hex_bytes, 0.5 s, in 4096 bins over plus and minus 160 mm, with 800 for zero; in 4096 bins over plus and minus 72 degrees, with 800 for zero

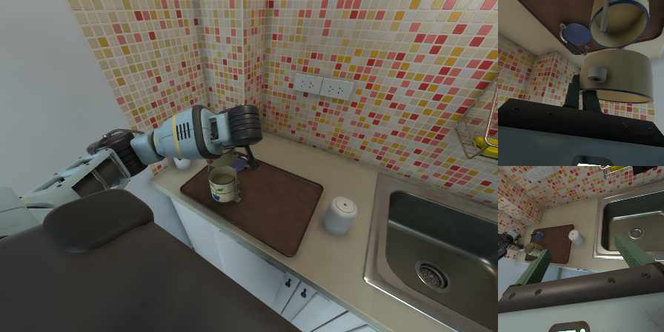R 381 121 18, 8 58 81, 94 24 -26, 110. L -50 342 487, -20 71 68, -96 1 -29, 7. Base. Head 32 42. Camera 1392, 0 67 74, 100 0 0

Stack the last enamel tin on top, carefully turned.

8008008008008008000009B68109E47E77FD7F3FFF800800800800800
